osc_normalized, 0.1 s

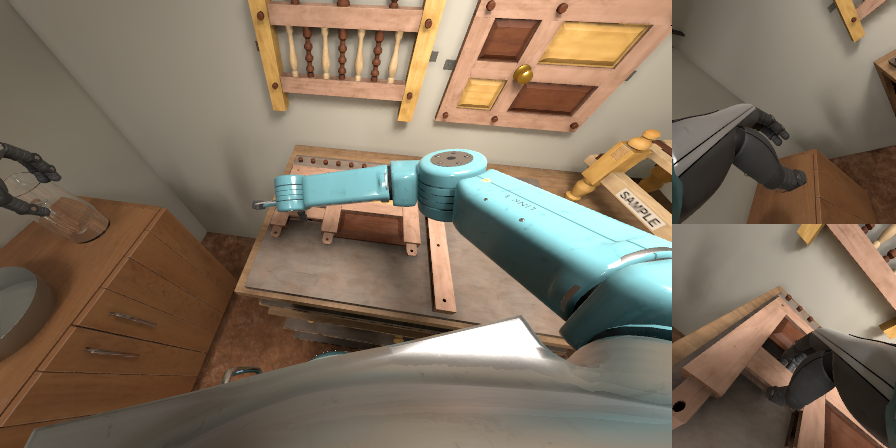R 535 -11 43, 1 1 -100, 93 -36 1, 34, tips 15 23 124, 21 72 125, 4 73 125. L 470 421 286, 21 2 -98, -97 -10 -21, 54, tips 15 -12 125, 21 -81 126, 4 -82 125. Base. Head -11 55. Camera 115 -14 567, 56 -11 -82, -20 -98 0

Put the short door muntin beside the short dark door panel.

[0.013, -0.002, 0.000, 0.000, 0.000, 0.000, 0.60, 0.000, 0.000, 0.000, 0.000, 0.000, 0.000, 0.000, 0.000, 0.000, 0.000, 0.000, 0.000, 0.000, 0.000, 0.000, -0.13, 0.000, 0.000, 0.000, 0.000, 0.000, 0.000, 0.000, 0.000, 0.000, 0.000, 0.000, 0.000, 0.000, 0.000]
